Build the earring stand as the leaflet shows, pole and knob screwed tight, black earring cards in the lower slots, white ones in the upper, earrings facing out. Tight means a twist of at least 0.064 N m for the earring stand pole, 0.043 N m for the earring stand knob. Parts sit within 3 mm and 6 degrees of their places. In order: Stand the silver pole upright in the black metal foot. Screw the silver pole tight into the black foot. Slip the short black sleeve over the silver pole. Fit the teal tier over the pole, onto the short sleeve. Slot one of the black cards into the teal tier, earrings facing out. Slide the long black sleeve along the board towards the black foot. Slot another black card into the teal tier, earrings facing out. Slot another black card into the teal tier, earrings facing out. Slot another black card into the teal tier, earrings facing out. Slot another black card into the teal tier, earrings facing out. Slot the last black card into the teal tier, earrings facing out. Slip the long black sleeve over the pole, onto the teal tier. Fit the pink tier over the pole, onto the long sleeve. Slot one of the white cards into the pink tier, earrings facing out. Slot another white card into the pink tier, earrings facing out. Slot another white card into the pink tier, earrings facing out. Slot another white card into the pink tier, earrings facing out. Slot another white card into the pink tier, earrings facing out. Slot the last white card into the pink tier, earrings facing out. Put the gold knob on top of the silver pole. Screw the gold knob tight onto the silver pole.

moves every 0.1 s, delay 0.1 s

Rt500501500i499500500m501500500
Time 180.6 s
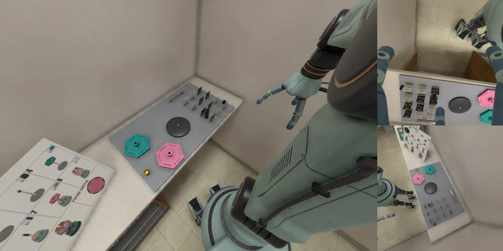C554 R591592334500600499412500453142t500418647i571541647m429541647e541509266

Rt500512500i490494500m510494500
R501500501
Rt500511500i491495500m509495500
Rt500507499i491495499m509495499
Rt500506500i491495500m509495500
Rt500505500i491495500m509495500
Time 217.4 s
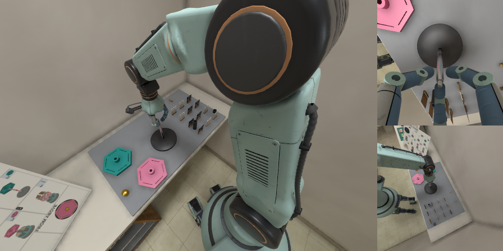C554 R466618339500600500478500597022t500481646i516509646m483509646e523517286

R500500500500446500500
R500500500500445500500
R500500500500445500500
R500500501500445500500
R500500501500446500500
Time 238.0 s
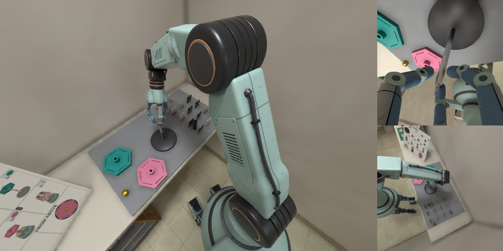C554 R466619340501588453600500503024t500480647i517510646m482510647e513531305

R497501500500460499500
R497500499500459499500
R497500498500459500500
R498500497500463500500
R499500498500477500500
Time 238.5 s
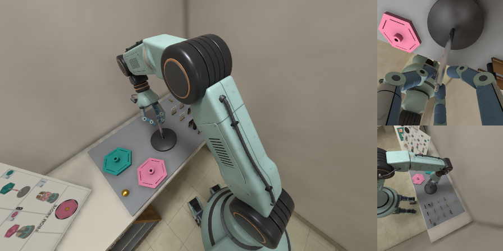C554 R466619340534588466571500571024t500480647i517510646m482510647e504535304

hold
hold
R500500500500501500500t500505500i496497500m504497500
R500500500500502500500
Rt500505500m504497500
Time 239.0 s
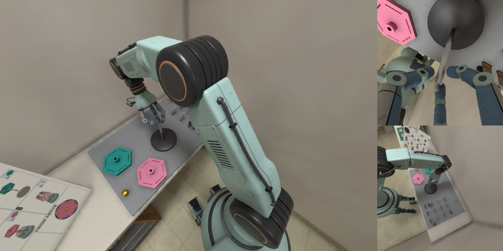C554 R466619340536588468566500575018t500484647i515509647m485509647e503535303

Rt500505500i496498500m505498500
Rt500505500i496498500m505498500
Rt500505500i496498500m505498500
Rt500500499m501500500
R500500501500502500500t500509495i490494494m510494494
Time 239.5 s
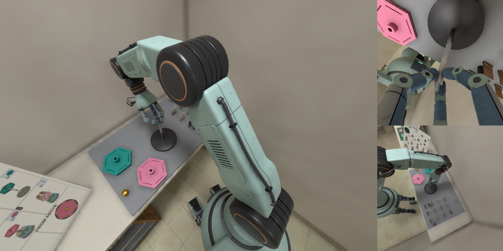C554 R466619340535588468566500575011t500488648i512507647m488507648e503535303

R501500501500512500500t500517490i481489487m520488486
R501500501500522500500t500523486i474485480m526484479
R501499502500526500500t500521487i476486481m525484480
R501499501500525500500m524484481
R502499501500525500500i475488482
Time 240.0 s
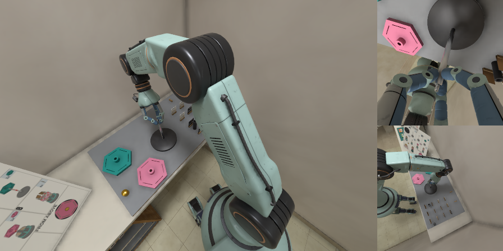C554 R466619340522588458589500546007t500489646i511504646m492508646e507535305

R502499501500525500500t500519489i477490485m519484485
R501499501499526500500t500520488i475490483m519482484
R501499501499526500500t500521487i473491482m519481483
R501499501500525500500m518480483
R502499501500525500500i473492482m518479483
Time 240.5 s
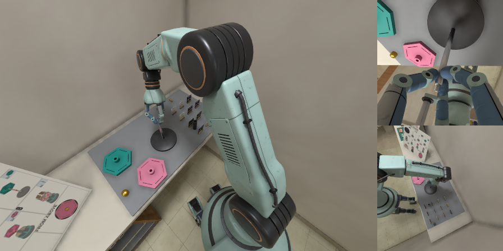C554 R466619340500588453600499500007t500489646i512502645m493509645e514530305

R502499500499526500500
R501499500499525500500i472494483m517477483
R501499500500525500500i472495483m516476483
R501499499500525500500t501521487i472496483m515474483
R501499499500525500500
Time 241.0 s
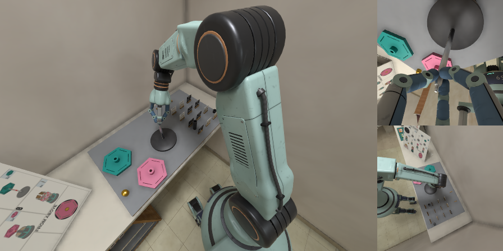C554 R466619340479588458588499453006t500489646i511501645m495510645e521525300

R501499499500523500500t501521487i473497483m514472482
R500499499500515501500
Rt501521487i475498485m513471482
Rt501522487i476499486
Rt501522486m513470481
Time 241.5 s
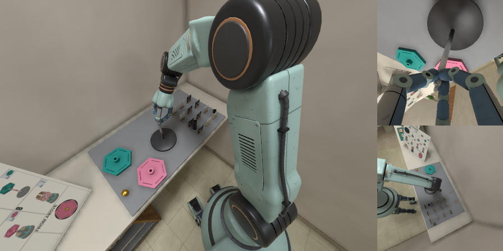C554 R467619340469588465576500434005t500489646i508502644m495510645e524521297

Rt501517490i483495490m512477486
Rt500506497i494499497m505493496
R497499499t500499500i501500500m499500500
Rt500497500i503501500m497501500
R498499499t500495500i504502500m495501500
Rt500492500i507506501m491501501
R499499500i507508501m490501501
R500494500t500496500i507508502m491498501
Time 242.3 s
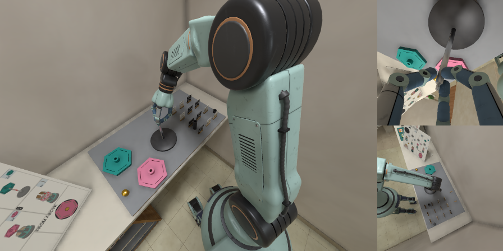C554 R466619340469588464576500434018t500482646i514506645m489513646e525521297

R501487500i502503501m495497500
R501480500m498497500
R500477500
R500481500
R500488500
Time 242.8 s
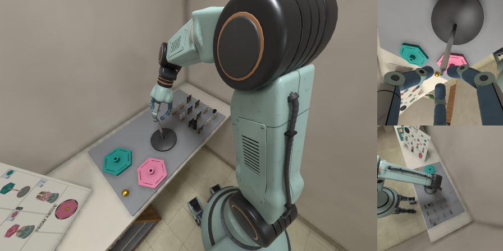C554 R466610340469588465576500435025t500480646i518510646m482510646e526519294

R500495500
hold
R500500500
hold
Rt500489500i494497501m506497501
hold
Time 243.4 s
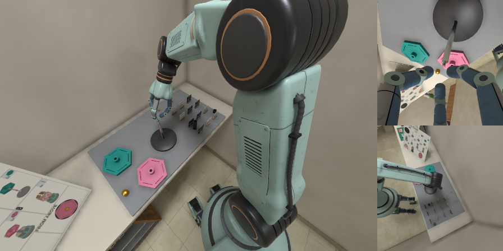C554 R467608340469588464576500435025t500478647i517510647m483510646e527519293

Rt500488500i494497501m506497501
Rt500488500i494496499m506496499
hold
hold
hold
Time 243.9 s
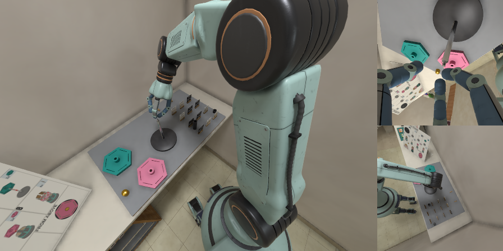C554 R467608340469588464576500435024t500461647i509505646m491505646e527519293

hold
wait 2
R507500506502494499500
R516502512505488499500
R527509520508479498500
R536515527510472498500
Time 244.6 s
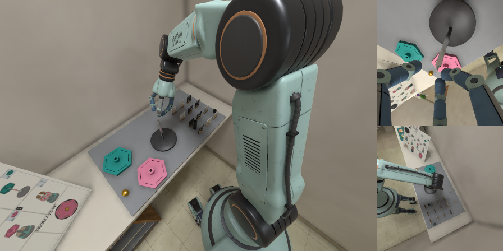C554 R473609345477591466586503450024t500460647i509505646m491505646e527520296

R541519531510468497500
R543520531509466496500
R542520531507465495500
R543520532506464495500
R542519532504465494500
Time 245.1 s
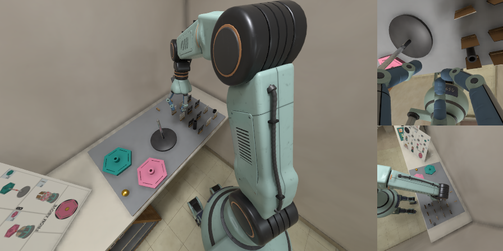C554 R497620362502596472599501511024t500460647i509505646m491505646e526526306

R543520531502465493500
R542520531500465493500
R543521532499465493500
R543521532497466492500
R542520531495466491500
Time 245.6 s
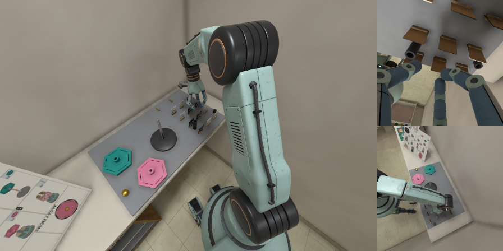C554 R521631380529594481572492569024t500460647i509505646m491505646e526535317

R543520531492466491500
R541520530491467491500
R537520527492471491500
R530519523493477492500
R517516514495486495500
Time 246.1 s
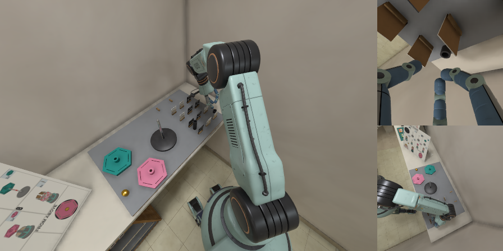C554 R542641395551585489523499597024t500460647i509505646m491505646e528547328

R508514506498493497500
R503508502
hold
R500500500500500500500
hold
R499502500
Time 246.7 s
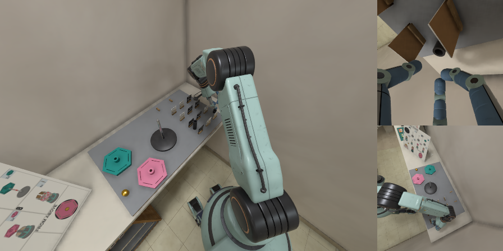C554 R545645397554584490517501599024t500460647i509505646m491505646e528549330

R500508499
R500515499500499500500
R500517500
R500516500500499500500
R500514500
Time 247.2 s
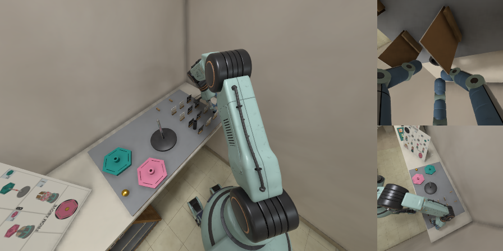C554 R545652397554584491516501599024t500460647i509505646m491505646e527552332

R500513499
R500511499
R500509500
R500506501
R500502500
